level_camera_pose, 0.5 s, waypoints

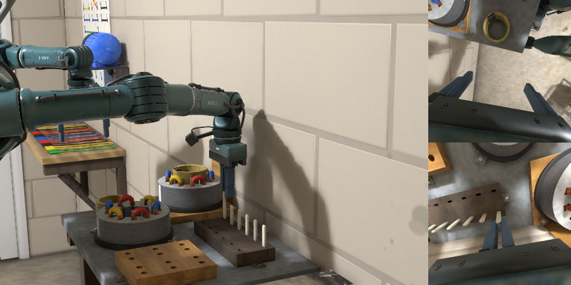R 25 420 1471, 0 100 0, -40 0 92, 9. L -357 320 1705, 1 100 1, -92 2 -40, 110. Base. Camera 1367, 0 20 98, 100 2 0
R506605618500600500460500592009 L411580676501600501408502460110 B500500500

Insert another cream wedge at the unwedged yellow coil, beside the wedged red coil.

R494588614500600500441500581000
